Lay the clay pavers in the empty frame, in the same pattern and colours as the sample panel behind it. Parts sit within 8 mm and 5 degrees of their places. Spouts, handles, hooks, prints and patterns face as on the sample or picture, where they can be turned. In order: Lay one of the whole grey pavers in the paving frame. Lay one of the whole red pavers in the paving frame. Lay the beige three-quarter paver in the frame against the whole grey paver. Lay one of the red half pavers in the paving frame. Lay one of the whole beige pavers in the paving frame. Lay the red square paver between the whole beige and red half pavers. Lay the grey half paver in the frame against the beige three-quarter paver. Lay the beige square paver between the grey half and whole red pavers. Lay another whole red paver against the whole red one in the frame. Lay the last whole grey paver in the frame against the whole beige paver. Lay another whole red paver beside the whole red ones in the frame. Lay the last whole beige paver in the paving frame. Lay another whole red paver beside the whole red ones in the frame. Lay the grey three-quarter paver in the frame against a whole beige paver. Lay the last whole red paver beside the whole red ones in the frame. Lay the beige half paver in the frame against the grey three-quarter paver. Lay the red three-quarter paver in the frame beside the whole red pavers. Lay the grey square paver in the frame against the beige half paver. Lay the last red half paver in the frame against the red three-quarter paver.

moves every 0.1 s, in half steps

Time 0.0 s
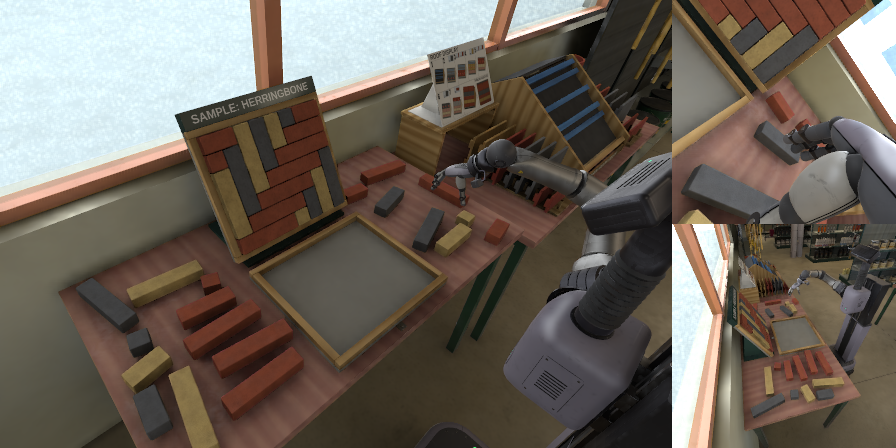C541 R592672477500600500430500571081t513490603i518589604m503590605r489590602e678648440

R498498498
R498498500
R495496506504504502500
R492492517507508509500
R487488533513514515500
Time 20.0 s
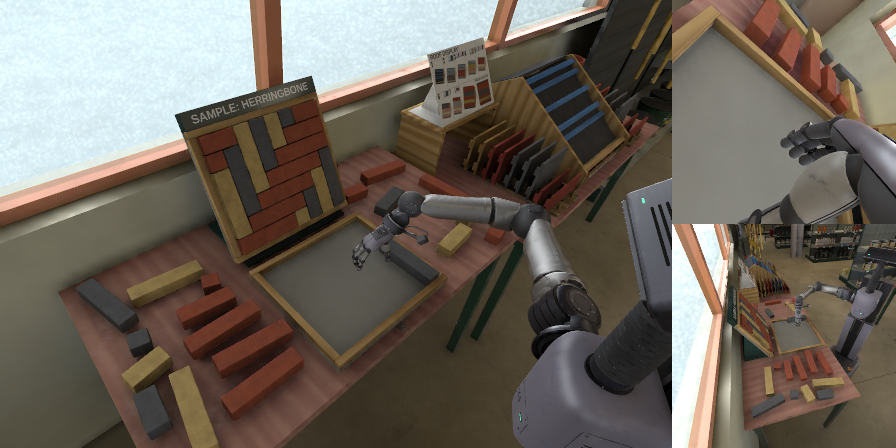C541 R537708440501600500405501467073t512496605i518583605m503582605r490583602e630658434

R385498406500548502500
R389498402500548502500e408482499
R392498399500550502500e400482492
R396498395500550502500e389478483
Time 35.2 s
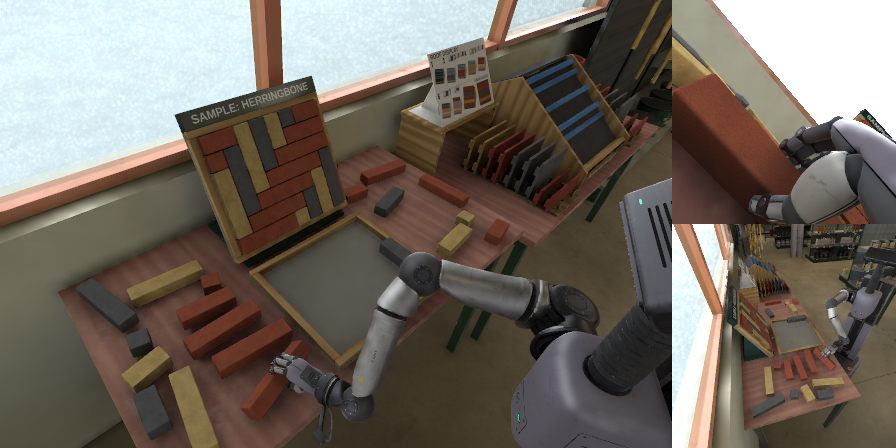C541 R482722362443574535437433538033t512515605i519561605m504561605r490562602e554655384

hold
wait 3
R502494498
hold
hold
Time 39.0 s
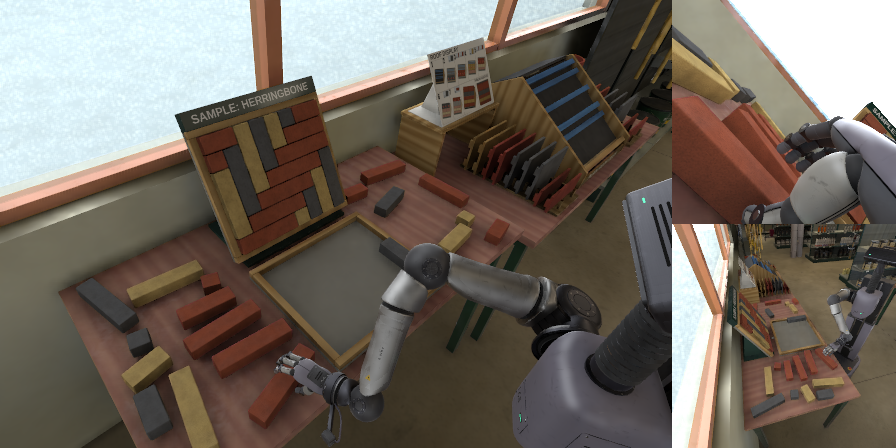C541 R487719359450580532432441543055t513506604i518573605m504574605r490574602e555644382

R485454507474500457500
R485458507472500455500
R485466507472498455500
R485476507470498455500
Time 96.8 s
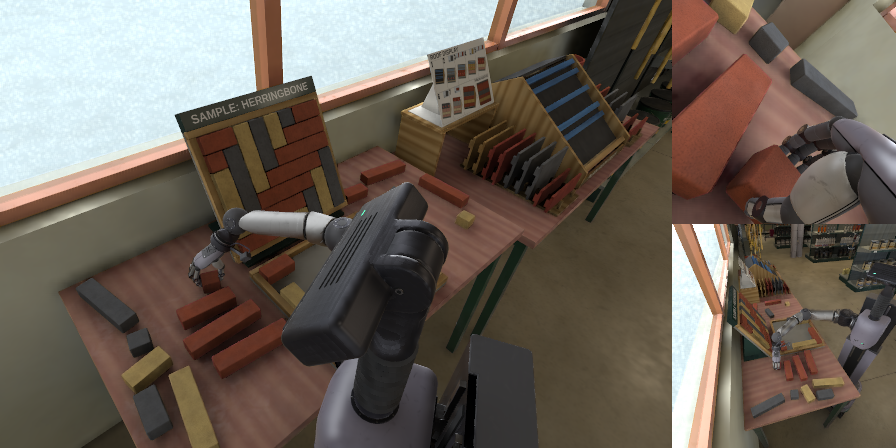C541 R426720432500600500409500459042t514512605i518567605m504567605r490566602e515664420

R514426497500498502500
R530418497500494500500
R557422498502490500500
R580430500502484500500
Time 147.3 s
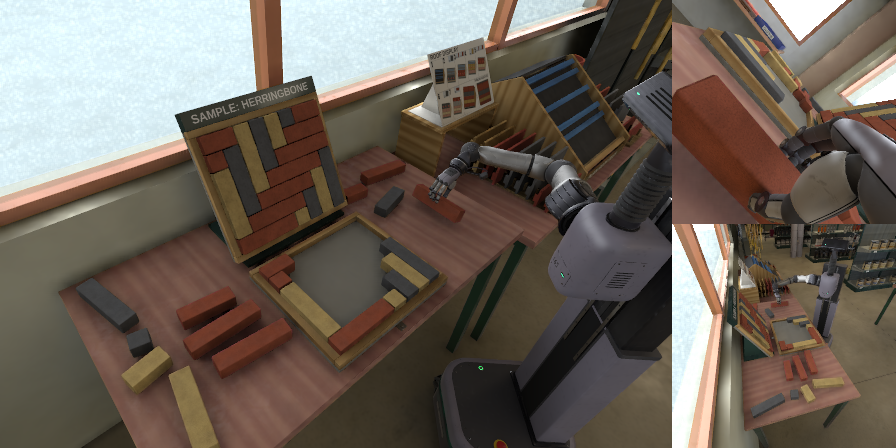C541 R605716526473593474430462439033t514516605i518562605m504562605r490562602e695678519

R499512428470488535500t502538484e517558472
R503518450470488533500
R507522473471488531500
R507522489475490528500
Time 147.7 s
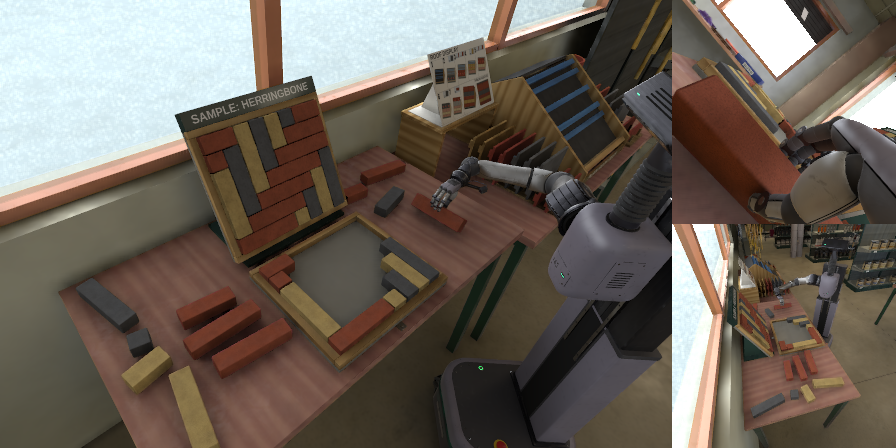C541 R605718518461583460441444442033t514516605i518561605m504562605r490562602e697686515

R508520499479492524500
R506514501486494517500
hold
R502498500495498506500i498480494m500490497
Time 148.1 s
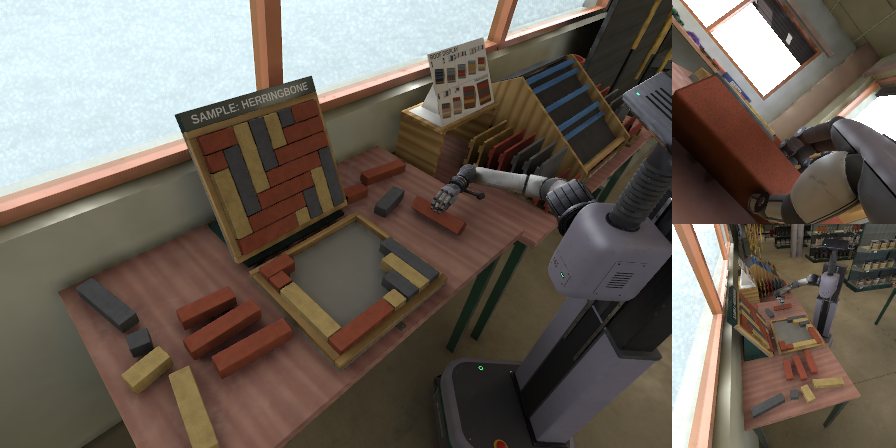C541 R606722518454574450450432446033t514516605i518561605m504561605r490561602e695691514

hold
hold
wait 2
R500500496t500521495i500489498m500495499r501498500
Rt499500500i501500500m500499500r500500501
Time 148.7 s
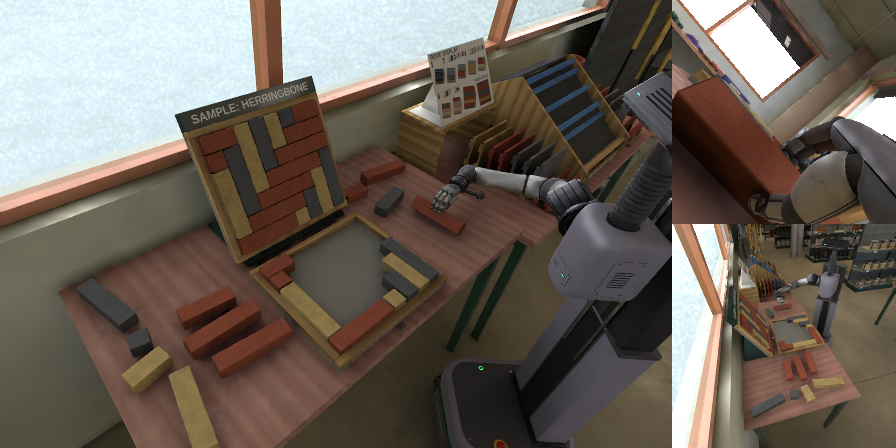C541 R606722518454573450451432446033t514516605i516561605m503561605r489561602e695691513

Rt500498500i500501500m500501500r500502500
Rt500498500i500503500m500503500r500503500
R500500498t500498499i499504500m500505500r500505499
Rt500493499i500508500m500508500r500508500
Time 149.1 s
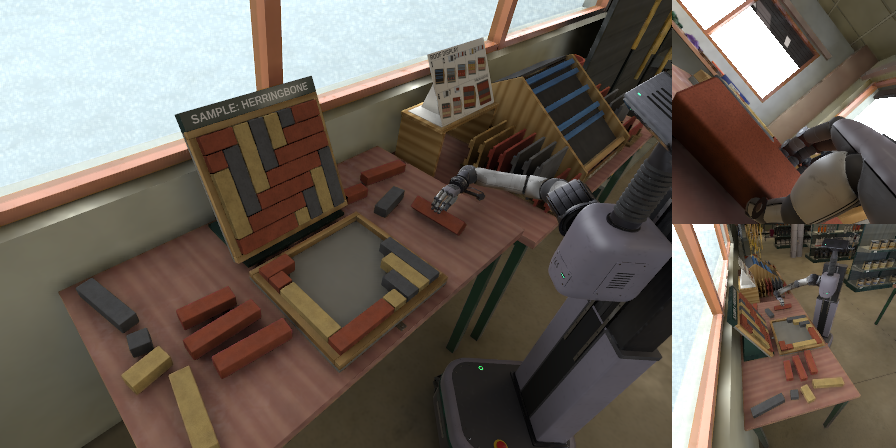C541 R606722518453573450451431446040t513512605i517564605m503564605r490564602e695692513

Rt500488499i500511500m500511500r500511500
Rt500492500i501507500m500507500r500507500
Rt499497500r500504500
Rt499502500
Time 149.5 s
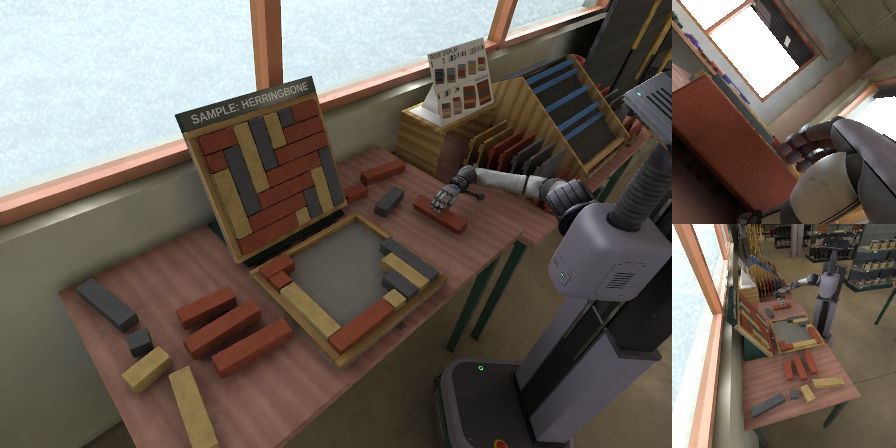C541 R606722518453573450451431447061t513500604i517573605m503573605r489574602e695692513

Rt499504500
Rt499505500
Rt499505501
Rt499505501
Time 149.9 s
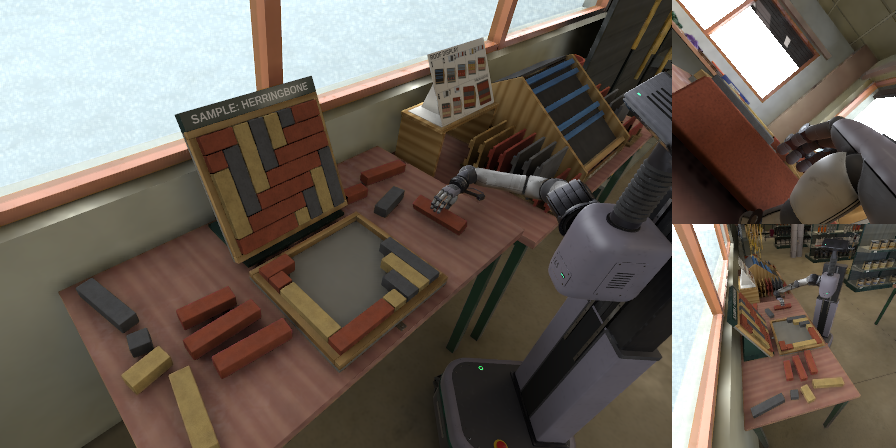C541 R606722518453573450451431447059t513502604i517573605m503573605r489574602e695692513

Rt499506501
Rt499506500
R500498500t499506500
R504500502
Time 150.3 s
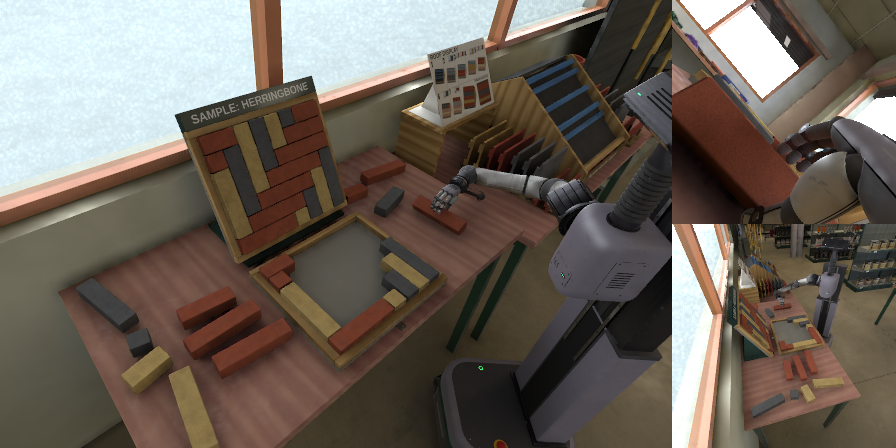C541 R606722518453573450451431447056t512505605i517573605m503573605r489574602e695692513

R507500507
R511500511t500504500
R513500513
R515498516
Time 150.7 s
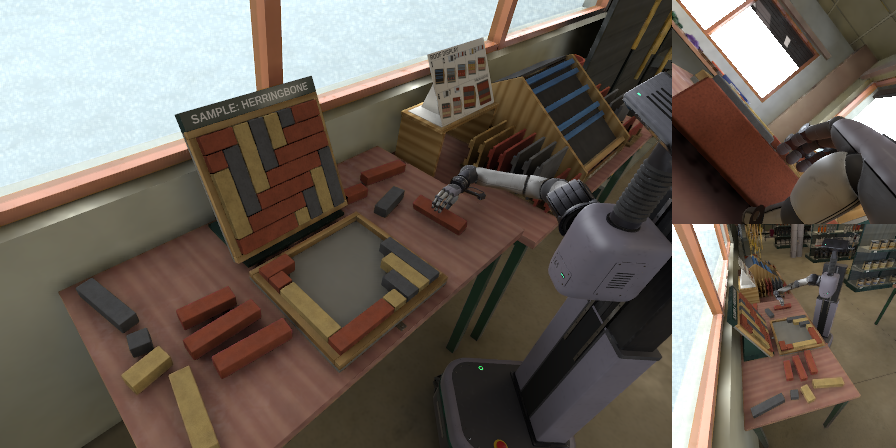C541 R607722520453573450451431447055t512505605i517573605m503573605r489574602e695691513

R515496516502500498500
R515492514
R511488509507500493500t501500500
R506478505513500487500t500497500
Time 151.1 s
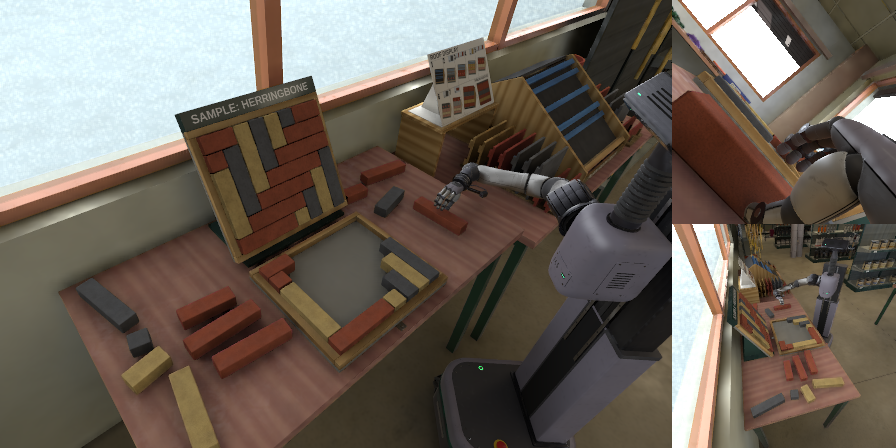C541 R610722522454574450450432446052t512508605i517573605m503573605r489574602e695690514

R498468498522500480500
R493462491531500473500
R489460487535500467500
R485464484538500466500
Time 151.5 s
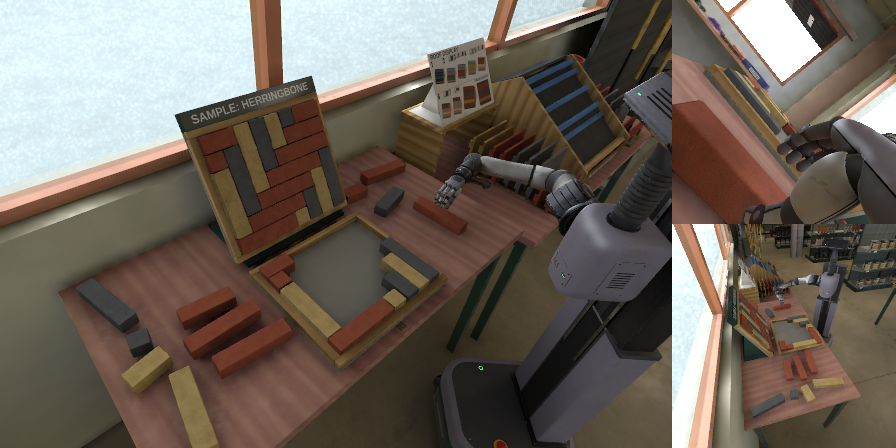C541 R610718522462583459444444439055t512506605i517573605m503573605r489574602e698683516

R486470482538500466500
R486480482538500466500
R486488482540500466500
R485496484540500464500
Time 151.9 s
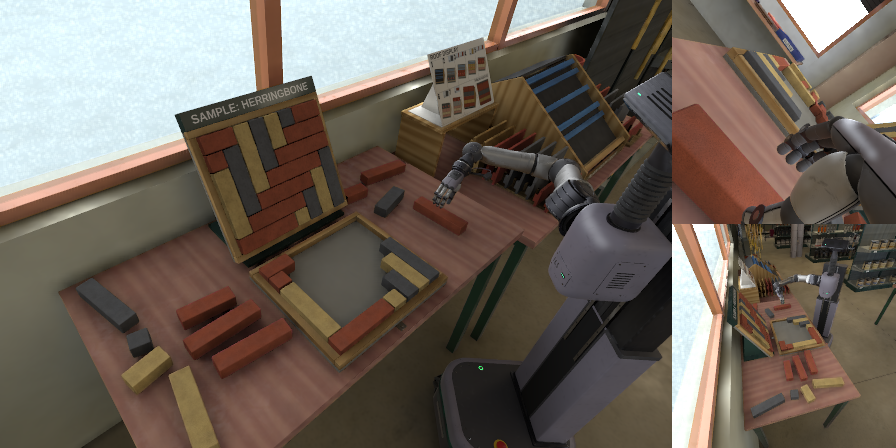C541 R608714520482596480435473429055t512506605i517573605m503573605r489574602e697675519

R487502487535500467500
R491504489531500473500
R495504493522500480500
R496502496
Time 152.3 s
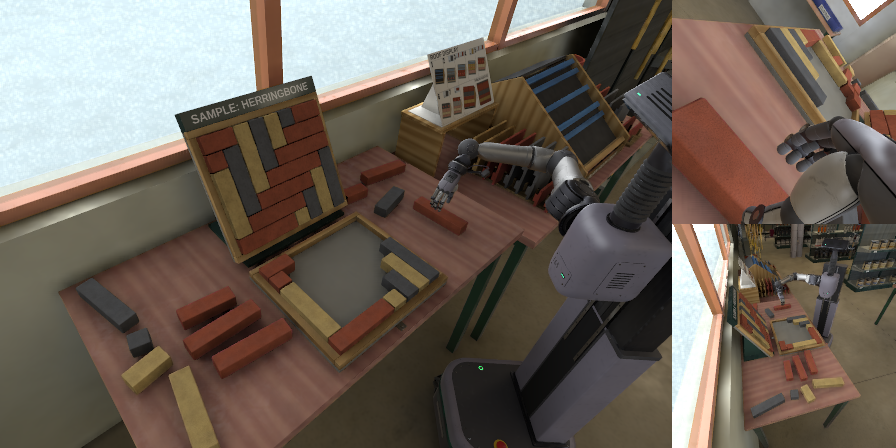C541 R607714519498600497432496427055t512506605i517573605m503573605r489574602e693670522

hold
hold
R500500498
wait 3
R498506498500502500500r500499500
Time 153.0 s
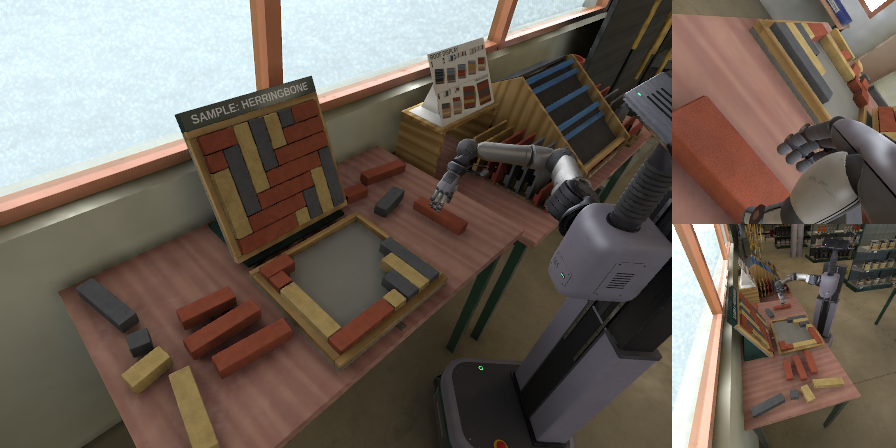C541 R607715519500600500432500427055t512506605i517573605m503573605r489574602e693669522

R496514500500506500500t500505500i500497500m500498500
R496524500t501500500i501500500m501500500
R496530500500506500500t501500500m500499500
R498536498t500498500i500501500e496510500
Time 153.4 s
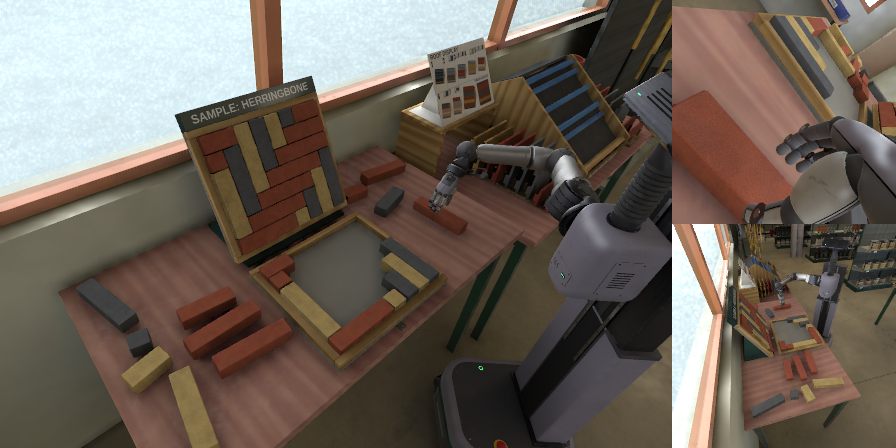C541 R607718520500600500430500428053t513507605i518572605m503573605r489573602e693669522

R498540498
R498534498
R498526498
hold
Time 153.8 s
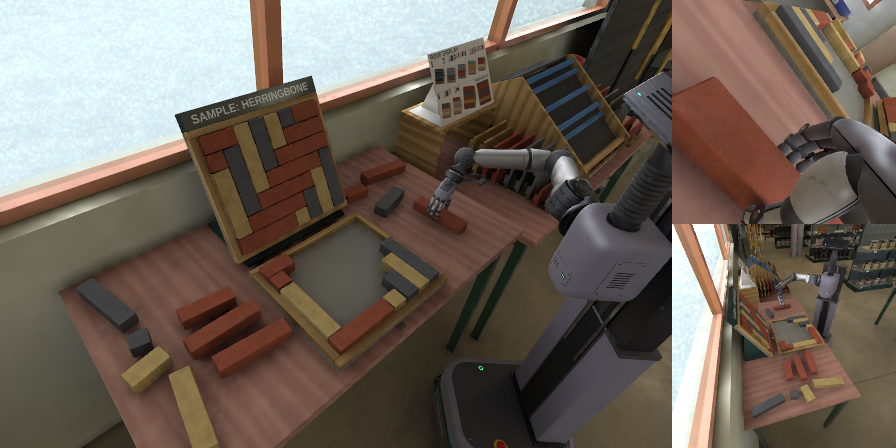C541 R607723520500600500430500429054t513506605i517573605m503572605r489573602e692670522

R500508498
hold
hold
hold
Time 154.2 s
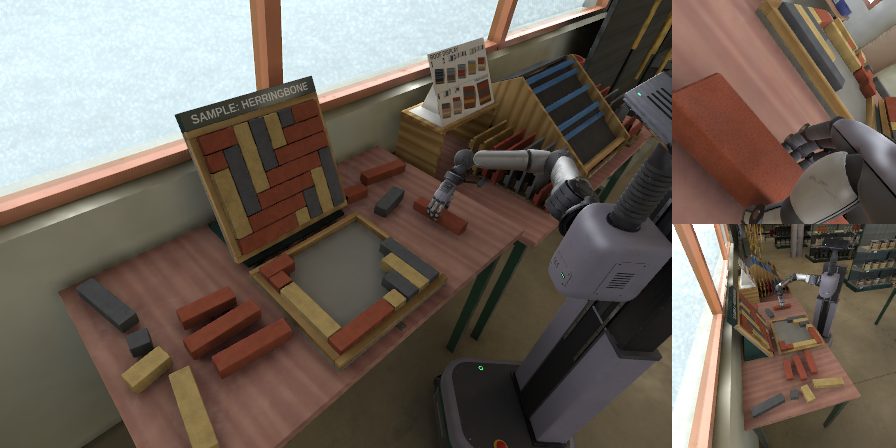C541 R607725519500600500430500429054t513506605i517573605m503572605r489573602e692670522

hold
Rt500504500i500495500m500495500r500495500
hold
Rt500504500m500495500r500495500
Rt500504500i500495500m500499500r500495500
Rt500499500i501500500r500495500
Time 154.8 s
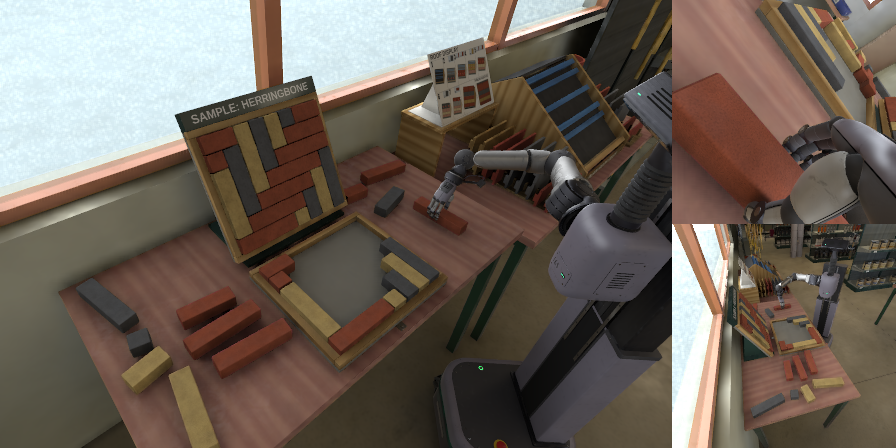C541 R606725519500600500430500429047t513509605i518568605m503569605r489568602e692670522

Rt500514498i500493499m500496499r500498500
R500498500t502529493i500485497m501491498r500496499
Rt503540487i499478495m501488497r500494499
hold
Rt503539486i499476494m500485496
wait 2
R498496498
R498492498
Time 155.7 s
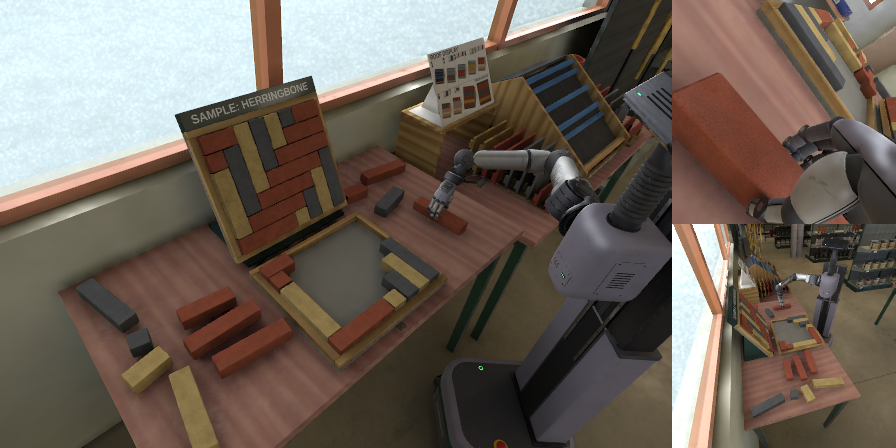C541 R607725519500600500430500429042t513512605i517567605m503567605r489568602e692670522

R498484498
R498474498
R500460498
R500442496
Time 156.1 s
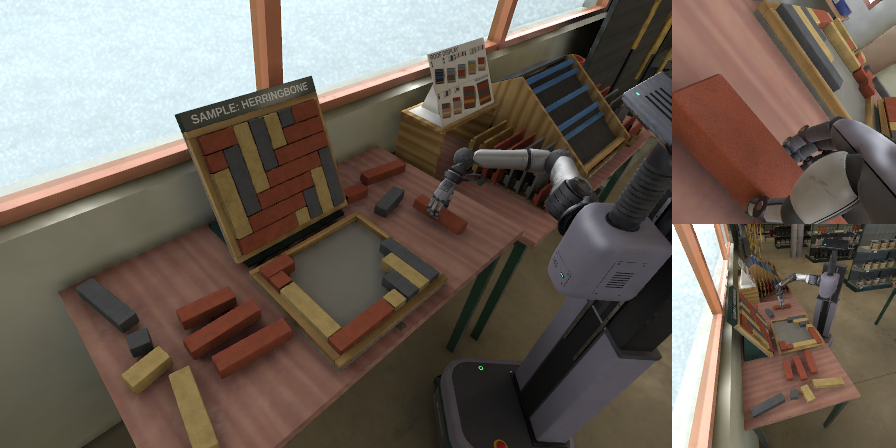C541 R606723520500600500430500429042t514512605i517567605m503567605r489567602e692670522

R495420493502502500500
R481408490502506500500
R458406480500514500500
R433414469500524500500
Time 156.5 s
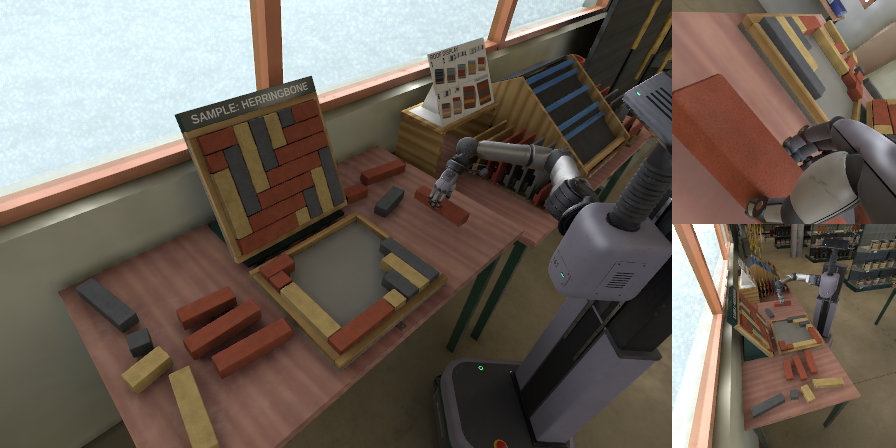C541 R604711519500600500428500431042t514512605i517567605m503567605r489567602e691669522

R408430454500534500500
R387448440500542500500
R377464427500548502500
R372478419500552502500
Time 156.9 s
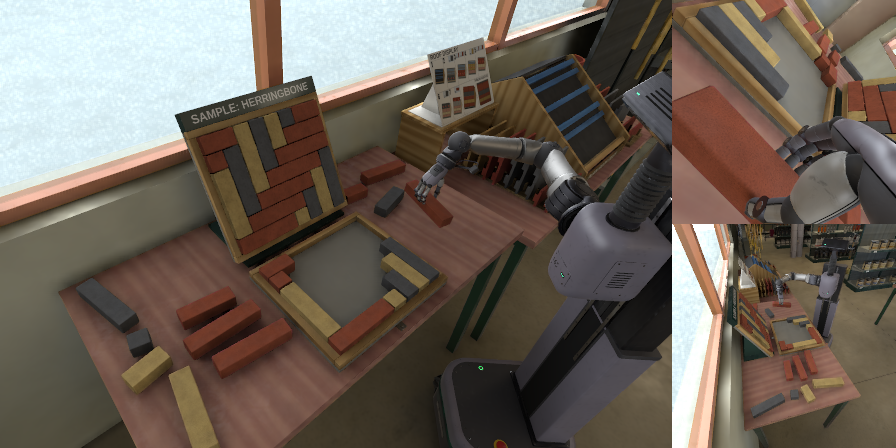C541 R591703513501600500417501444042t514512605i517567605m503566605r489566602e680665526

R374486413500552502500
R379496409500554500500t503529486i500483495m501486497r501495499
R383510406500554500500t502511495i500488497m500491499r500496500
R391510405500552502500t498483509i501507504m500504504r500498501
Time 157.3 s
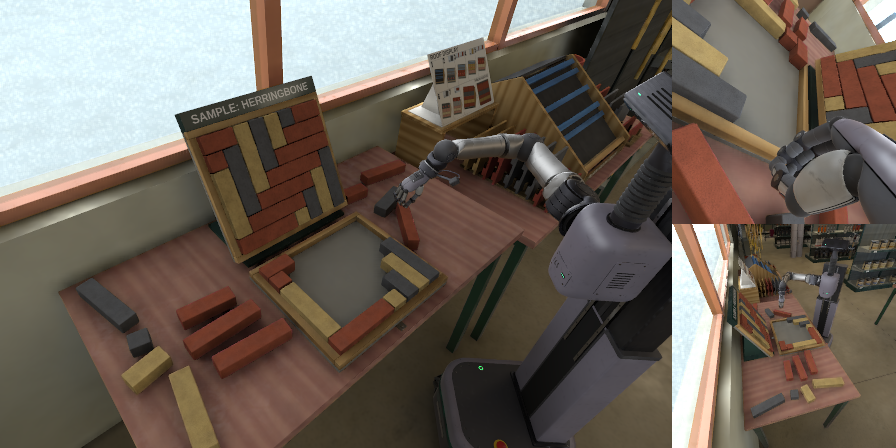C541 R569701498501600500404501473000t514544596i517549602m504549601r490560601e662659527

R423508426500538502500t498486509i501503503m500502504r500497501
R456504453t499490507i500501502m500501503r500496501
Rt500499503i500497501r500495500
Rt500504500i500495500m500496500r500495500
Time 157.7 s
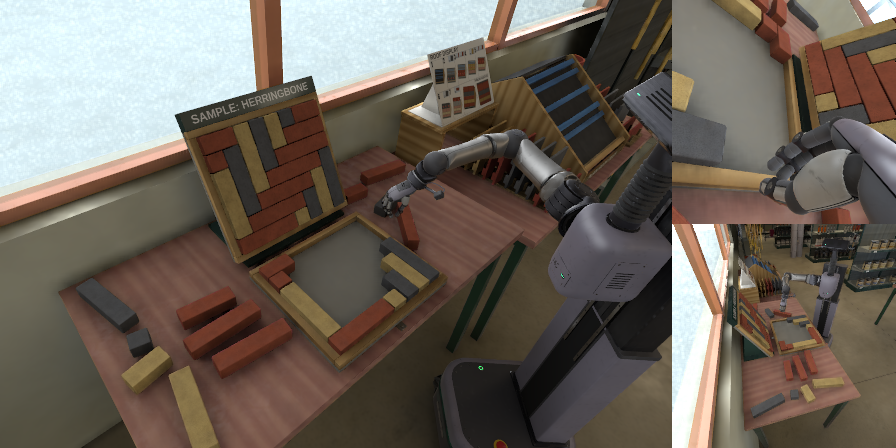C541 R559702489500600500401500489006t513532605i517551605m504550605r490556602e650656525

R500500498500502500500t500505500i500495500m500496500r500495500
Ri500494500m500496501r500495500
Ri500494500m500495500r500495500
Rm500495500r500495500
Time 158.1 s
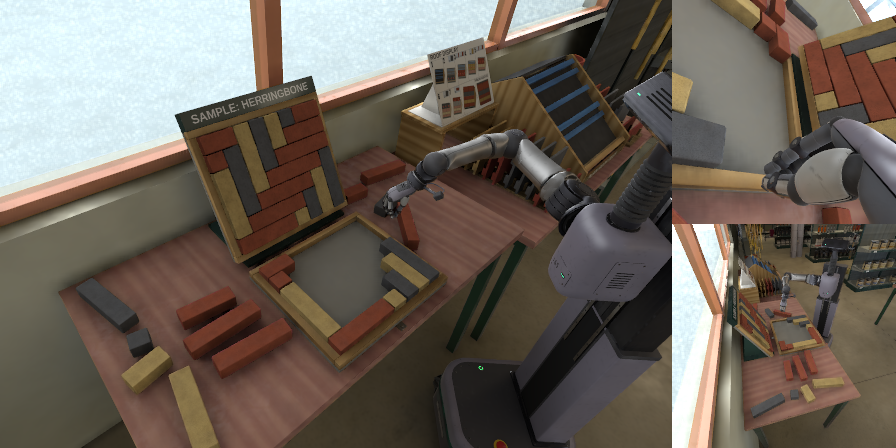C541 R559702489500600500401500489000t513536605i518546606m504547606r490551602e650656524

Ri500497500m500499500r500496500
R504500500t500490501i500509501m499510501r499507502
R508502505t500475501i501526502m499522502r499520502
R515504510t500470500i501530501m500530500r500530499
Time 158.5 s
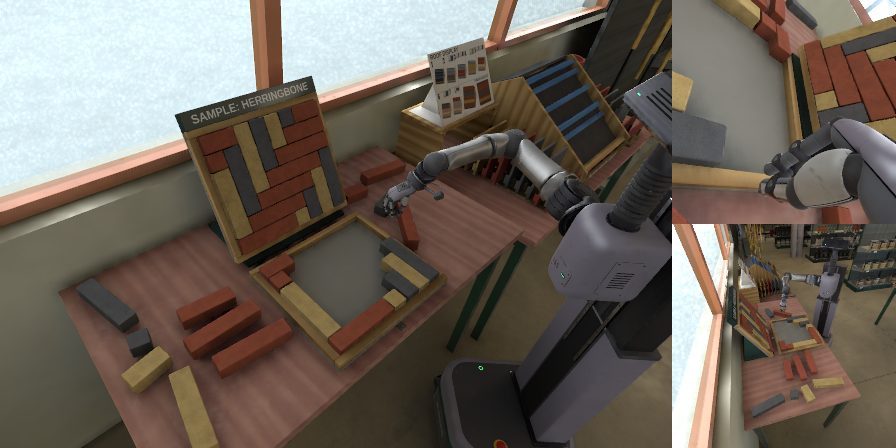C541 R559702489500600500401500489004t512531606i518546607m503549606r489551603e650656525

R521506514500502500500t500474498i500527498m500522499
R526508519t500485498i499517497m501515498r501513498
R528510523i499509497r500505499
R532510525502502500500r500502500
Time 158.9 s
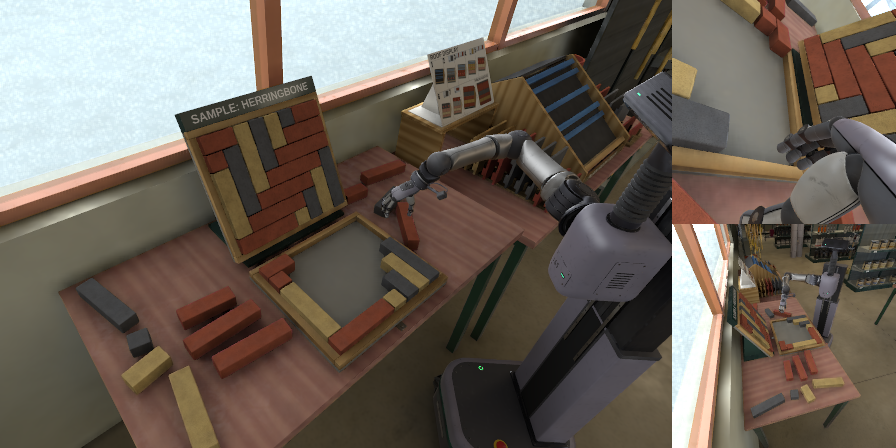C541 R563704492500600500400500490062t512502605i518576606m504577606r489577602e654657526

R531512527502504500500
R534512526
R532512525500504500500
R532512525
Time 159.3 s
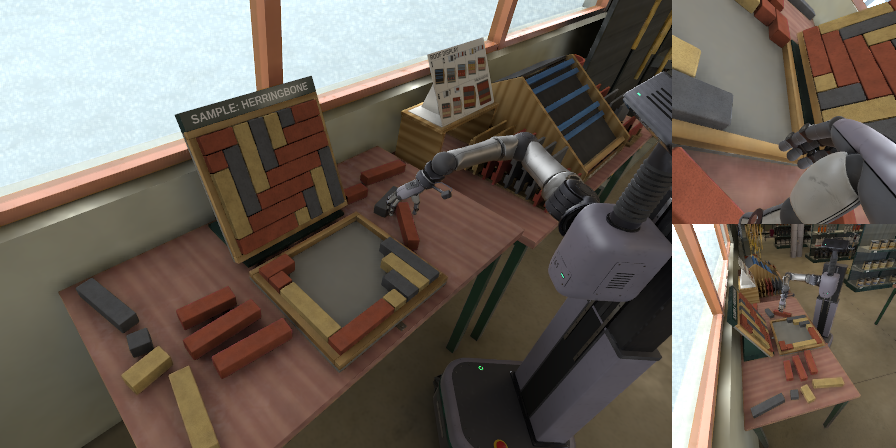C541 R568706496500600500400500492064t512501604i517578606m504578605r489578602e660659527

R532512525
R530512525500502500500
R528510521
R522508518500502500500
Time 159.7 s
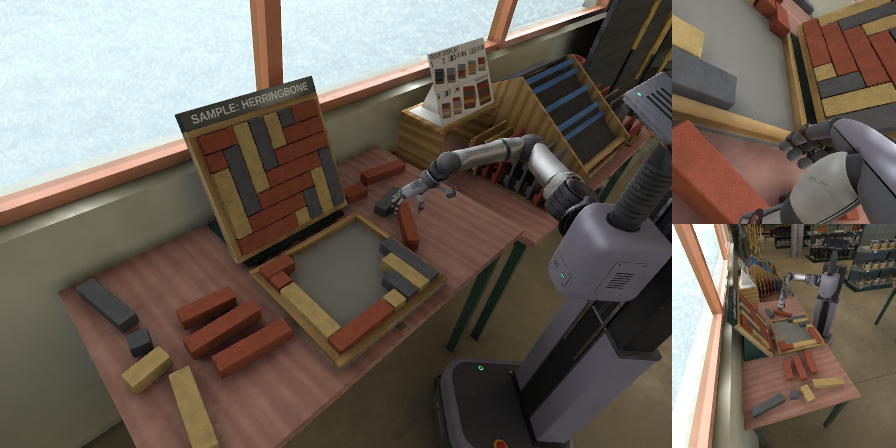C541 R572708501500600500400500493064t512501604i517578606m504578605r489578602e666661527

R519506514
hold
R508502505
hold
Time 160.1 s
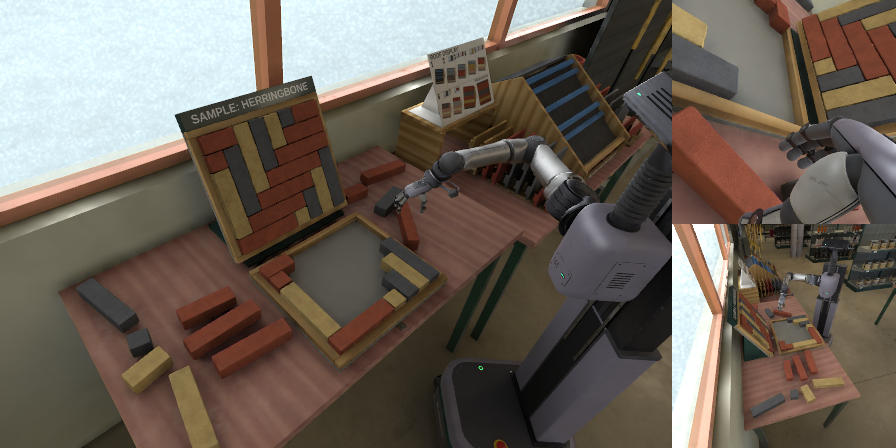C541 R575709503500600500400500494064t512501604i517578606m504578605r489578602e669662527

hold
hold
R500512498t500502500m500498500r500499500
R498526498t500505500i500491500m500490500r500490500
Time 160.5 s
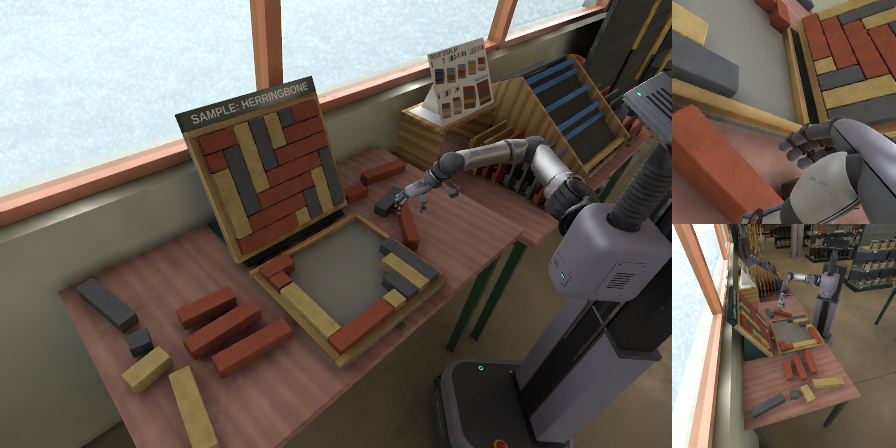C541 R575710503500600500400500494063t512502604i517578606m504577605r489578602e670662527

R498542498t500505500i500490500m500495500
R498552498t500505500m500495500r500495500
R500556498t500505500m500497500r500497500
R502554498t500505500
